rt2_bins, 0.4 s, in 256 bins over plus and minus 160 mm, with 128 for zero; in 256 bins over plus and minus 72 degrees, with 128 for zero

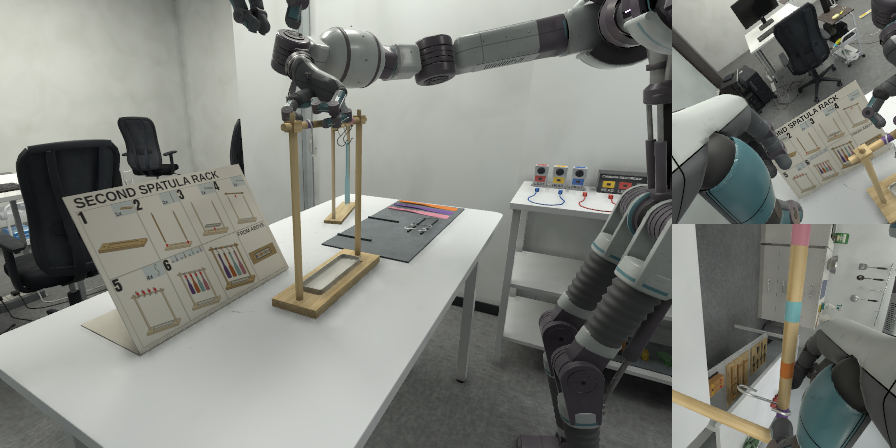R 687 350 379, 2 85 -52, -99 -4 -11, 22, tips 24 28 134, 25 88 136, 9 54 93. L 670 529 533, -2 0 -100, -97 25 2, 38, tips 21 -29 153, 29 -87 154, 6 -87 154. Base. Camera 420 1089 420, 27 -91 -30, -96 -28 -1

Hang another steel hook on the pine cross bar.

0 128 118 134 128 128 128 206 128 128 128 128 128 128 128 128 128 128 128 128 128 128 128 172 128 128 128 128 128 128 128 128 128 128 128 128
